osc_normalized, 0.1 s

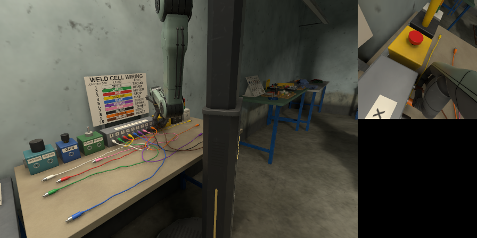R 384 -335 36, 29 37 -89, -43 -77 -46, 0, tips 22 49 127, 24 76 129, 8 54 76, -13 52 68. Base. Camera -198 664 458, 36 -88 -30, -93 -37 -3

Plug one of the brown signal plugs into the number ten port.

[0.014, -0.009, 0.000, 0.000, 0.000, 0.000, 1.00, 0.000, 0.000, 0.000, 0.000, 0.000, 0.000, 0.000, 0.000, 0.000, 0.000, 0.000, 0.000, 0.000, 0.000, 0.000]
